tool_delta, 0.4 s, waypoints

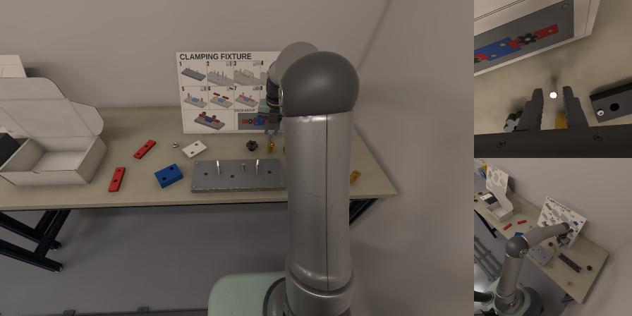R 130 494 576, 0 100 0, 97 0 -23, 24. Camera 547, 0 75 66, 100 0 0

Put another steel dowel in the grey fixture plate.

R499500521
